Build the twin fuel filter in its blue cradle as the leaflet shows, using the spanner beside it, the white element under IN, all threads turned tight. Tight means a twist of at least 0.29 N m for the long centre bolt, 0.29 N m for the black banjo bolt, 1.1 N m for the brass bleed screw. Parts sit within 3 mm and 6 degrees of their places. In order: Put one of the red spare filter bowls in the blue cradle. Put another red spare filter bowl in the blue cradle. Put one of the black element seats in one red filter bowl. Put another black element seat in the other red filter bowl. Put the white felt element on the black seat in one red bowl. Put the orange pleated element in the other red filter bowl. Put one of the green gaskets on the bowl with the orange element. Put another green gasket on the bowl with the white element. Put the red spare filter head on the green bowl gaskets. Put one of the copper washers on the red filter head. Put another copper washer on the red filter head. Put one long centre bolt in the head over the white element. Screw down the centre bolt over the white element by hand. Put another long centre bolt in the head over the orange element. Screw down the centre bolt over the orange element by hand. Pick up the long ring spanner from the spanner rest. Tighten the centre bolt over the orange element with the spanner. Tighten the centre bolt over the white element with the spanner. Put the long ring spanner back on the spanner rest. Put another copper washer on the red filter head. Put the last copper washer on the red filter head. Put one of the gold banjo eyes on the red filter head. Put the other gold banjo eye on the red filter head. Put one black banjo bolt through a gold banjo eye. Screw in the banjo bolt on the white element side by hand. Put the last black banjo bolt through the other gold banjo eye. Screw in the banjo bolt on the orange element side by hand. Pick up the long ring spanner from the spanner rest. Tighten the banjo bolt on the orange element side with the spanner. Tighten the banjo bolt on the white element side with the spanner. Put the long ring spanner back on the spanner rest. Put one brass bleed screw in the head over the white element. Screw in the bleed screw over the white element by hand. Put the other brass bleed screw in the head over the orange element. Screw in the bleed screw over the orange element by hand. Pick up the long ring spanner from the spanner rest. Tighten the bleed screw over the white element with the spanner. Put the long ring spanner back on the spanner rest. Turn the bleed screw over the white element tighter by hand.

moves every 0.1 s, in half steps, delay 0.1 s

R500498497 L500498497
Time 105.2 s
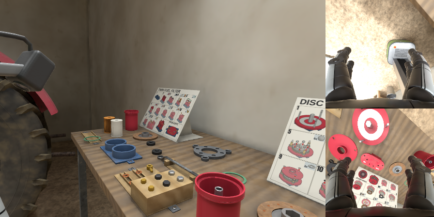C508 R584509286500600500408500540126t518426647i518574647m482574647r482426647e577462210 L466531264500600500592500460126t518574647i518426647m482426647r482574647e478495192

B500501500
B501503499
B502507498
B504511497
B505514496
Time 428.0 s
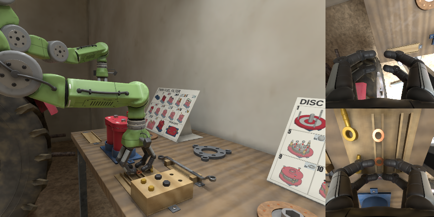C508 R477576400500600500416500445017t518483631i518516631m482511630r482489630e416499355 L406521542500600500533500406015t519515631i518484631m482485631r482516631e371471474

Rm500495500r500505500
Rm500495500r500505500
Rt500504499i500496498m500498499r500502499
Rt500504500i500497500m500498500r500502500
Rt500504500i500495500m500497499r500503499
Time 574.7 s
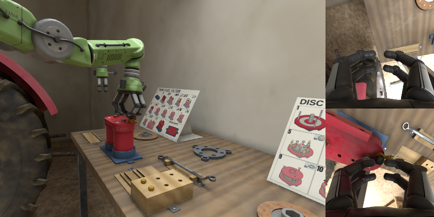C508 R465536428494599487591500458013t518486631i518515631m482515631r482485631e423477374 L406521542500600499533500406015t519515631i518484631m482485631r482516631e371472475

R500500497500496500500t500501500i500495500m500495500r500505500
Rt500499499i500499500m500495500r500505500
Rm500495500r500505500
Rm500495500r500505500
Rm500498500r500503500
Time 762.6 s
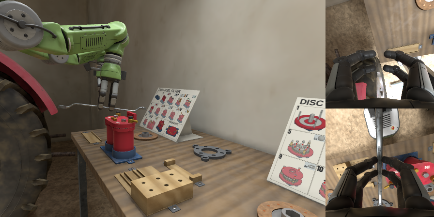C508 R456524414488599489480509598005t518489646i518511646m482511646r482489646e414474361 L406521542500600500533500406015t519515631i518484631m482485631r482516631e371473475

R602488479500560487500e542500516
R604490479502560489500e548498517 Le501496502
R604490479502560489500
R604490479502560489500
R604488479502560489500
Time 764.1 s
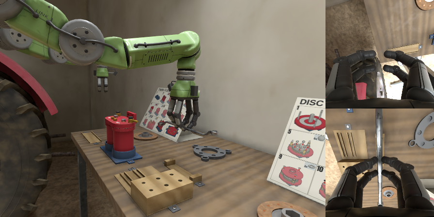C508 R515541403498600501583500555005t518489646i518511646m482511646r482489646e447481367 L406521542500600500533500406015t519515631i518484631m482485631r482516631e371472474

R497568500
R497570500
R497570500
R498570501
R497570500
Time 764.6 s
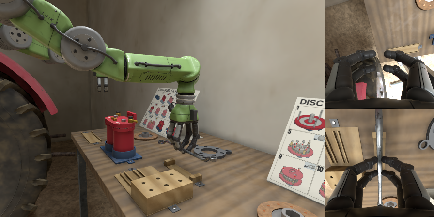C508 R515560403498600501584501555005t518489646i518511646m482511646r482489646e448484368 L406521542500600500533500406015t519515631i518484631m482485631r482516631e371472474

R496566501
R496546501
R496524501
R497512500
R497506500
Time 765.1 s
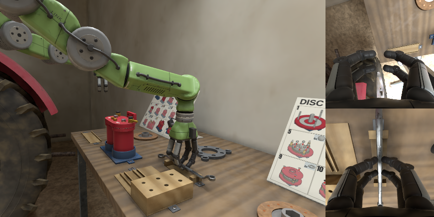C508 R515571404498600502584500555005t518489646i518511646m482511646r482489646e450484369 L406521542500600500533500406015t519515631i518484631m482485631r482516631e371472474

R499502498
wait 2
R496500498t500521489i500469481m500471483r500530483
Rt500507497i500488495m500489496r500511496
Rt500499500i500500501m500500501r500500501
Rt500499500i500501500m500501500r500499500
Rt500499500i500501500m500501500r500499500
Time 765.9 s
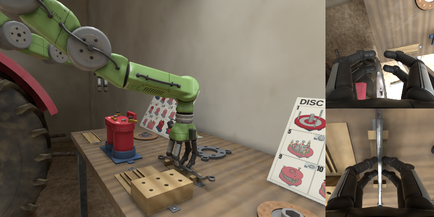C508 R515571404499600502584500555010t518487646i518513647m482513647r482487647e451484369 L406521542500600500533500406015t519515631i518484631m482485631r482516631e371472474

Rt500498499i500502499m500502499r500498499
Rt500494499i500505499m500506499r500495499
Rt500493500i500506500m500507499r500493500
Rt500495501m500506500r500495501
Rm500503501
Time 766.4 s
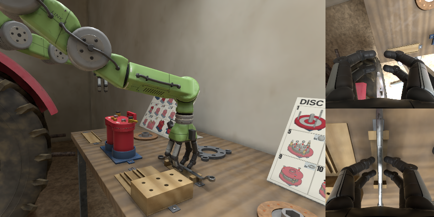C508 R515572404499600502584500555022t518481646i518519646m482519646r482481646e450484369 L406521542500600500533500406015t519515631i518484631m482485631r482516631e371472474

R499494498
R499484498
R499470498
R499454498499500498500
R498444497496500498500
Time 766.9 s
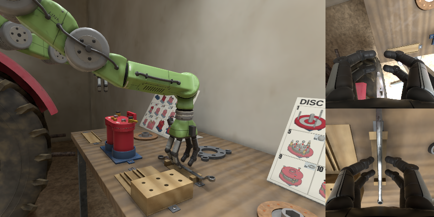C508 R515566404499600502584500555024t518480646i518520646m482520647r482480647e448485368 L406521542500600499533500406015t519515631i518484631m482485631r482516631e371472474

R498460497
hold
R499498498500500500500
hold
hold
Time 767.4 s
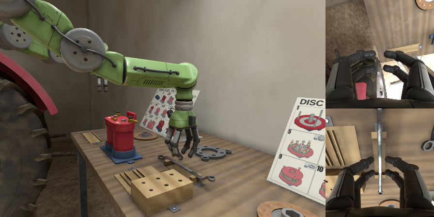C508 R515561404500600500584500555024t518480646i518520646m482520647r482480647e447485368 L406521542500600500533500406015t519515631i518484631m482485631r482516631e371472475

Rt500499500r500499500
Rt500492503i500508503m500507502r500492502
Rt500478505i500525505m500525505r500475505
Rt500461503i500541502m500542502r500458502
Rt500457499i500545498m500545498r500455498
Rt500467495i500533495m500533495r500467495
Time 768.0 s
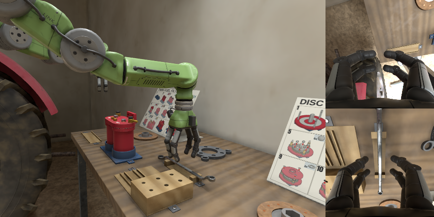C508 R515561404500600500584500555081t518451651i518548651m482549652r482451651e447485368 L406521542500600500533500406015t519515631i518484631m482485631r482516631e371472474

Rt500483496
Rt500493498
hold
hold
R498454497
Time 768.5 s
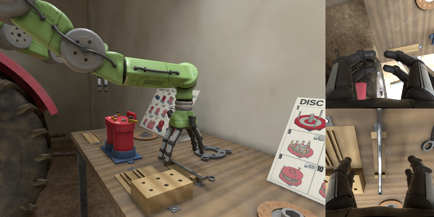C508 R515561404500600500584500555126t518426647i518573647m482574647r482427647e447485368 L406521542500600500533500406015t519515631i518484631m482485631r482516631e371472474

R498408497500498500500t500501500m500499500
R496384501500492500500
R490388503498484501500t500503500i500497500m500498500r500503500
R480404507498466501500t500503501i500494502m500496502r500506502
R472426513498448504500t500510502i500484504m500485504r500516504
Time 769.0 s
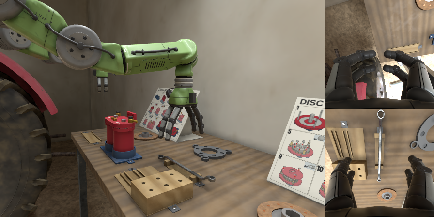C508 R514538404501600500579499562126t518428647i518572647m482572647r482428647e445482367 L406521542500600499533500406015t519515631i518484631m482485631r482516631e371472475

R468448517498440504500t500503500i500497500m500496500r500503500e492470509
R468462517497438502500t500504501i500493502m500493502r500507502
R466476515497438502500t500513502i500479502m500480502r500520502
R466484515500438503500t500501499i500501498m500502498r500499498
R466488515500438503500t500500498i500504497r500496497
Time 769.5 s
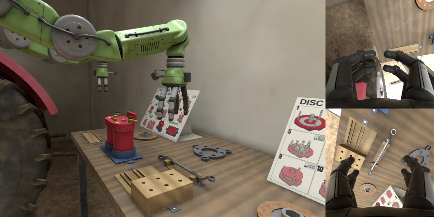C508 R506527409500600499535501594098t518440650i518554650m482555651r482445651e441477369 L406521542500600499533500406015t519515631i518484631m482485631r482516631e371472474

R466492515500438503500t500497497i500508496m500509496r500491496
R466494515500440503500t500502499r500499498
R468496514500440503500t500506499i500497499m500498499
R466500515498438504500i500497500m500497500r500504500
R468502514499438506500t500505500i500495500m500496500r500504500
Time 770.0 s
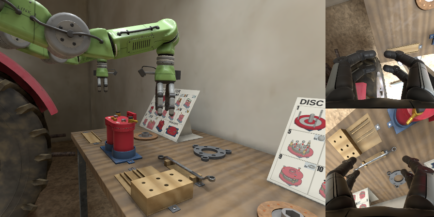C508 R497525413499600498479502598102t518441647i518559647m482562647r482440647e436476370 L406521542500600499533500406015t519515631i518484631m482485631r482516631e371472474

R468502514501440504500m500496500r500504500
R468502514502440503500t500502500i500495500m500496500r500504500
R466502515501438502500m500496500r500505500
R466502515500438503500t500502500i500495500m500496500
R466502515501440504500t500502500m500496500r500505500e489484506
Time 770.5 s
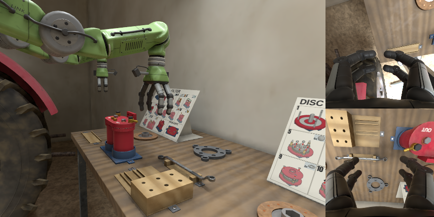C508 R489526418498600497430501571092t518445647i518553647m482556647r482446647e431475371 L406521542500600499533500406015t519515631i518484631m482485631r482516631e371472474

R468502514501440504500t500503500i500495500m500496500r500505500
R468502514501440504500t500503500i500496500m500496500r500505500
R468502514501438504500t500506500i500495500m500496500r500505500
R466502515501438504500t500503500i500496500m500496500r500504500
R468502514502440503500t500505500i500495498m500496500r500505499
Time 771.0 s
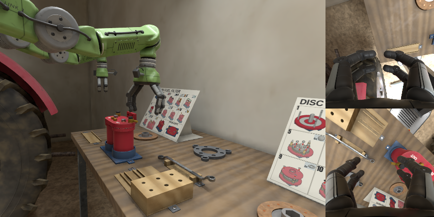C508 R480527423496600495403498523081t518450647i518547647m482551647r482453647e428472371 L406521542500600499533500406015t519515631i518484631m482485631r482516631e371472474

R468502514504440505500t500502500i500496498m500496500r500505498
R468500514502440506500t500505499i500494494m500495499r500505495
R466502515501438504500t500508494r500504495
R468502514501438504500t500505496i500495493m500495496r500504493
R469502516502440506500t500504495m500494493
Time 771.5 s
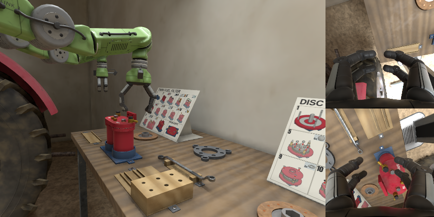C508 R472528427496600494406494467064t518458644i518539641m482544646r482460642e424470372 L406521542500600500533500406015t519515631i518484631m482485631r482516631e371472474

R468502514502440506500t500505493i500496493m500495493r500504493
R466502515504440505500m500495493r500503495
R466502515504440505500i500496494m500496493r500505493
R468502514503440508500t500502497m500495493
R468500514503440508500t500502496i500495497m500496494r500505497
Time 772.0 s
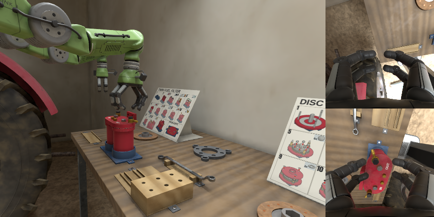C508 R464529432495600493438491422052t518464636i518533632m482535635r482467632e422468374 L406521542500600500533500406015t519515631i518484631m482485631r482516631e371472474

R468502514502438506500t500503496i500497499m500495496
R468504514504438505500t500505497i500495500m500495499r500505500e492486509
R469502516505440506500
R468504514503440508500t500506499i500495500m500495500r500505500
R470504513503440508500t500502500i500496500m500495500r500504500
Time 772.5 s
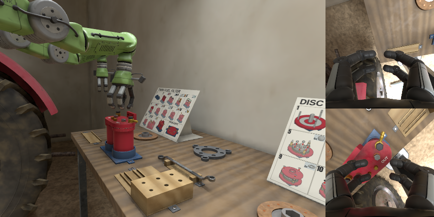C508 R455530437493599491489491401041t518470631i518527631m482529631r482473631e419465376 L406521542500600499533500406015t519515631i518484631m482485631r482516631e371472474

R470504513505440506500t500504500i500495500m500494500r500505500
R470506513505440506500t500505500i500496500m500495500r500504500
R470506513505440506500i500495500m500495500r500505500
R471508512503440508500t500504500i500496500m500496500r500504500
R474510512503440508500t500503500i500495500m500495500r500505500
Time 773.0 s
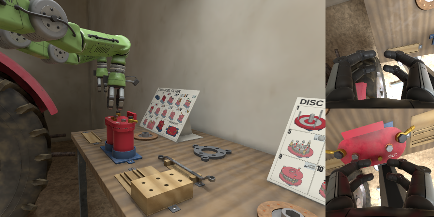C508 R447532441492599490544494410028t518477631i518521631m482521631r482479631e417464378 L406521542500600500533500406015t519515631i518484631m482485631r482516631e371472474

R477518510503440508500t500503500i500496500m500495500r500504500e497514512
R480522507506444508500t500504500e496520508 Le502504503
R488516504504464505500t500504500e499510506
Rt500501499i500498499m500497499r500502499e501498504
Rt500503498i500493497m500493497r500507497
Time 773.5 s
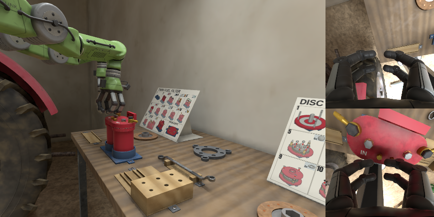C508 R443536444492599489578500437019t518482631i518516631m482516631r482484630e417466380 L406521542500600500533500406015t519515631i518484631m482485631r482516631e371472474

R499498496t500502500i500499500m500501500r500500501
R499500496t500502500i500498500m500499500r500502500
R499510496500514500500t500501501i500503502m500504502r500497502
R498520497500526500500m500502501
R498522497501522502500
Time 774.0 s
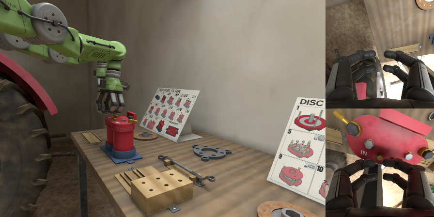C508 R443537443491599489574499432014t518484630i518514630m482514631r482486630e417468380 L406521542500600499533500406015t519515631i518484631m482485631r482516631e371472475

R499516498m500501500
R500508497i500501500r500499500
hold
hold
Rt500503500i500497500m500497500r500503500
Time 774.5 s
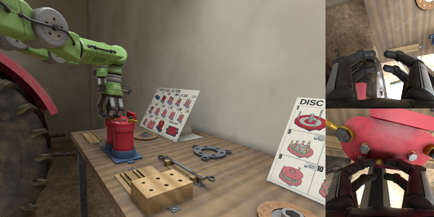C508 R443540444490599491569500427016t518484631i518516631m482516631r482484631e417469379 L406521542500600500533500406015t519515631i518484631m482485631r482516631e371472474

Rt500505500i500495500m500495500r500505500
Rt500505500i500495500m500495500r500505500
Rt500499500i500495500m500495500r500505500
Ri500495500m500495500r500505500
Ri500500499m500495500r500505500
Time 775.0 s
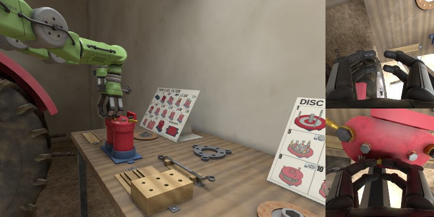C508 R443540444490599491569500427009t518486631i518511631m482510631r482490631e417469379 L406521542500600499533500406015t519515631i518484631m482485631r482516631e371472475

Rm500495500r500505500
Rt500503499i500496498m500498498r500502498
Rt500505498i500493497m500496496r500504496
Rm500496496r500504496
Ri500492497
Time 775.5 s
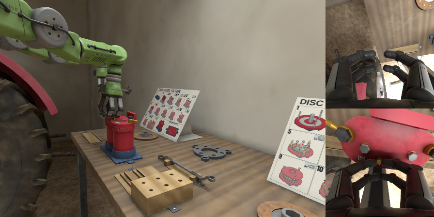C508 R443540444490599491569500427007t518487630i518511631m482506629r482494629e417469379 L406521542500600500533500406015t519515631i518484631m482485631r482516631e371472475

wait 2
R496500501500544500500
R492500506500586500500
R493500510500606500500
R496500511500600500500
R499500506500564500500
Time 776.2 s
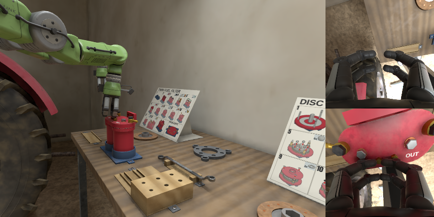C508 R441540446486599498517500401007t518487631i518510631m482506629r482494629e416474377 L406521542500600499533500406015t519515631i518484631m482485631r482516631e371472475

R500500500500526500500
hold
Rt500505498i500492495m500495498r500505498
R502500499500506500500
R502500503500544500500t500506497i500490494m500494497r500506497
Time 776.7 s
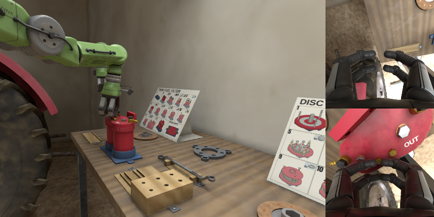C508 R441540447486599501497500400007t518487631i518510631m482506629r482494629e416475376 L405521542500600499533500406015t519515631i518484631m482485631r482516631e371472475

R504500509500584500500i500489494m500493496r500507496
R506500511500606500500t500506497i500488493m500492496r500508496
R510500510500612500500
R513500508500612500500t500507496i500487492m500492495r500509495
R515500506502610499500e493512490
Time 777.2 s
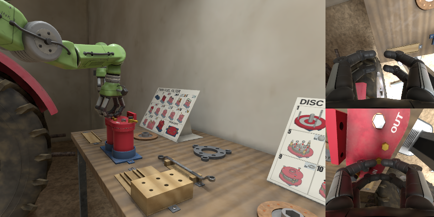C508 R442540450491599510426500433007t518487631i518510631m482506630r482494630e415481373 L405521542500600499533500406015t519515631i518484631m482485631r482516631e371472475

R517500502502610499500
R517500500502612499500
R518500497500612500500
R518500494500604500500
R512500493500566500500
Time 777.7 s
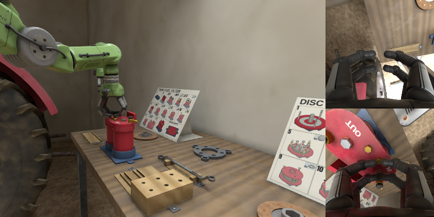C508 R446540451503599513403500526007t518487631i518511631m482506630r482494630e413484372 L405521542500600499533500406015t519515631i518484631m482485631r482516631e371472475

R506500495502526499500
hold
hold
R508500491500548500500
R515500486500598500500
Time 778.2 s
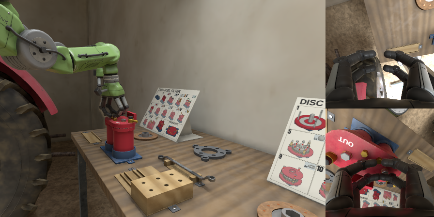C508 R447540451506599513412500548007t518488631i518511631m482506630r482494630e413484372 L405521542500600500533500406015t519515631i518484631m482485631r482516631e371472474

R514500482500620500500
R510500480499622498500
R507500480499624498500
R503500478500624500500
R500500477500622500500
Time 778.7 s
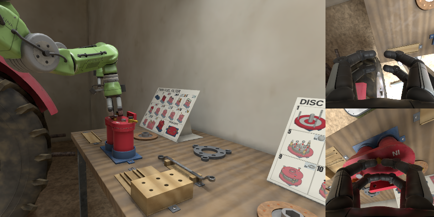C508 R450540447514599500501500600007t518488631i518511631m482506630r482494630e413486375 L406521542500600499533500406015t519515631i518484631m482485631r482516631e371472474

R497500480500614500500e508496517
R496500485499574498500e506494511
R498500491499530498500e502496506
R498500494500506500500
hold
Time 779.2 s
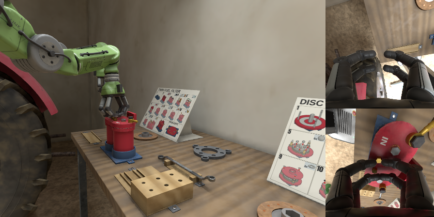C508 R450540444511599491562500578009t518487631i518511631m482506630r482494630e414485377 L406521542500600500533500406015t519515631i518484631m482485631r482516631e371472474

Rt500505497i500489493m500493496r500506496
Rt500502499i500496498m500498499r500502499
Rt500499500i500501500m500501500r500499500
Rt500498500r500499500
Rt500497500i500502500m500502500r500498500
Rt500497500i500503500m500502500r500498500
R499500498t500495500i500506500m500507500r500493500
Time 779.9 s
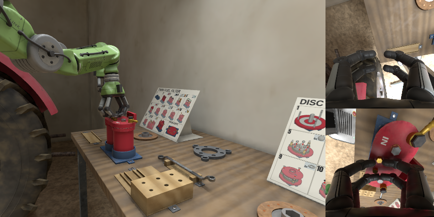C508 R449540444511599491562500578013t518484631i518513631m482508630r482492630e414485377 L406521542500600500533500406015t519515631i518484631m482485631r482516631e371472474

Rt500498500m500508500r500492500
Rt500500499i500503499
Ri500500499
hold
R500492497t500501500i500499500
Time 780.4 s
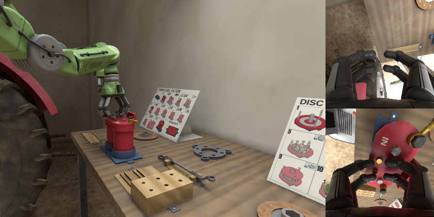C508 R449540444511599491562500578018t518483630i518517630m482516630r482484630e414485377 L406521542500600499533500406015t519515631i518484631m482485631r482516631e371472474

R500482497
R499468496
R499456496
R499448498
R499452498
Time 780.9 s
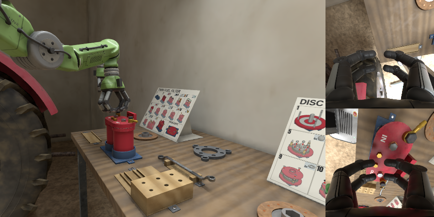C508 R450532444511599492562499578017t518483630i518517630m482516630r482484630e414482378 L406521542500600499533500406015t519515631i518484631m482485631r482516631e371472474

R498470497
R499488496
hold
hold
hold
hold
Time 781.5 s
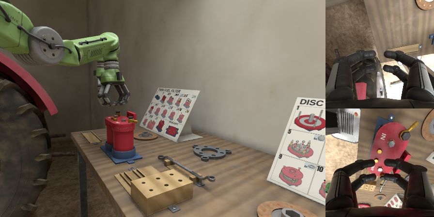C508 R450528444511599491562500578017t518483630i518517630m482516630r482484630e414481378 L406521542500600499533500406015t519515631i518484631m482485631r482516631e371472474

R500498497
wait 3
Rt500498503i500502503m500503503r500497503
Rt500487511i500514512m500515512r500486512
Rt500466517i500535517m500535518r500465518
Rt500453514i500545514m500545514r500455514
Rt500460506i500540506m500540506r500459506
Rt500474499i500528499m500528499r500472499
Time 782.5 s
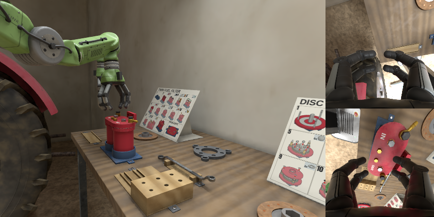C508 R450528444511599491562500578093t518444649i518554649m482553649r482447649e414481378 L406521542500600499533500406015t519515631i518484631m482485631r482516631e371472474

Rt500488498
hold
hold
R512476489500502500500t500502500i500498500m500499500r500501500
R522458483501504502500t500504500m500498500r500502500
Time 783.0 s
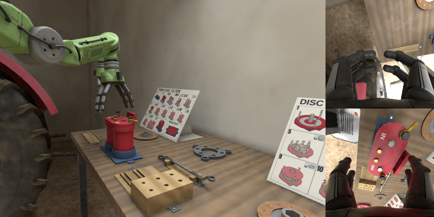C508 R450528443511599491562500578126t518426647i518574647m482573647r482427647e415480378 L406521542500600499533500406015t519515631i518484631m482485631r482516631e371472474

R529468478t500502501i500498501m500498501r500502501
R532492476501504502500t500505501i500492502m500492502r500508502
R534506475501506502500t500503499i500496499m500496499r500503499
R533510478503506500500i500498499m500498499r500502499
R532514476t500502499i500500498m500500498r500500498
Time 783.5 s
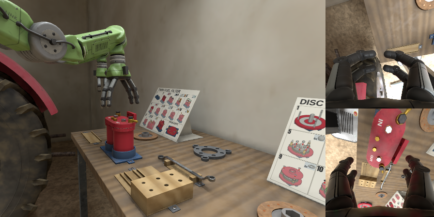C508 R458523438509599493566500575117t518433647i518566648m482566648r482434648e418479376 L406521542500600499533500406015t519515631i518484631m482485631r482516631e371472474

R532516476503504500500t500503500i500497499m500497499r500503499
R532518476501506502500t500504500
R533518478501506502500t500504500i500495500m500495500r500505500
R533520478503504500500i500495500m500495500r500505500
R532522476503504500500t500502500i500495500m500495500r500505500
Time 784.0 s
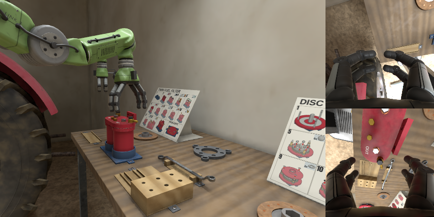C508 R468529433508600494569499572108t518438647i518562647m482562647r482438647e421482373 L406521542500600500533500406015t519515631i518484631m482485631r482516631e371472474

R532522476500504500500t500502500i500495500m500495500r500505500
R533520478500506500500t500505500i500495500m500495500r500505500
R533520478503506500500t500503500i500495500m500495500r500505500e514502495
R532520476503504500500t500505500i500495500m500495500r500505500e511500492
R532520476503504500500i500495500m500495500r500505500
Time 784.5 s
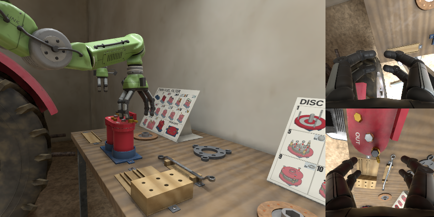C508 R476534428507600495572499569097t518442647i518555646m482555646r482445647e424483371 L406521542500600499533500406015t519515631i518484631m482485631r482516631e371471474

R532522476503504500500t500505500i500495500m500494500r500505500
R532522476503506500500i500495500r500505500
R533520478t500505500i500495500m500494500r500505500
R533520478501504502500i500496500r500505500
R532520476501504502500t500506500i500495500m500495500r500505500
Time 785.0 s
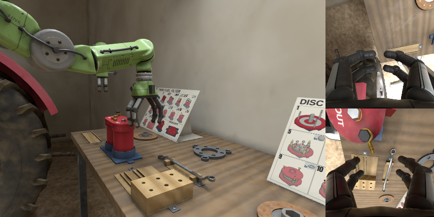C508 R484540422505600496575499566084t518449647i518548646m482548646r482452646e427485370 L406521542500600500533500406015t519515631i518484631m482485631r482516631e371472474

R532520476503506500500t500503500i500496500m500496500r500505500
R532522476503506500500t500506500i500495500m500495500r500505500
R533520478t500503500i500495500r500504500
R532520476503504500500t500506500i500495500m500495500r500505500
R532520476503506500500t500503500i500495500m500496500r500504500
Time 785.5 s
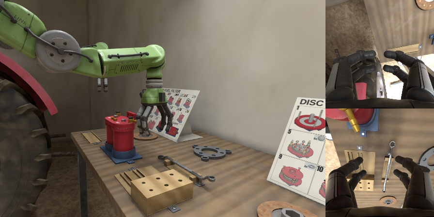C508 R493546417504600497577499563071t518455647i518542646m482542646r482458646e432486369 L406521542500600500533500406015t519515631i518484631m482485631r482516631e371472474

R532522476t500505500i500495500m500495500r500505500
R533520478500504500500t500505500i500496500m500496500r500504500
R533520478501506502500t500505500i500495500m500495500r500505500
R532520479503506500500t500505500i500496500m500495500r500505500
R532520476503504500500t500505500i500495500m500495500r500505500
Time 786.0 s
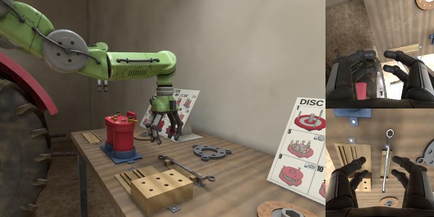C508 R502552412502600498581500559057t518462647i518535646m482536646r482464646e438485369 L406521542500600500533500406015t519515631i518484631m482485631r482516631e371472474

R532520476503504500500t500505500i500495500m500495500r500505500
R532520476501506502500t500505500i500495500m500495500r500505500
R532520479t500505500i500495500m500495500r500505500
R532520479503504500500t500505500i500495500m500495500r500505500
R532520476503506500500t500505500i500495500m500496500r500504500
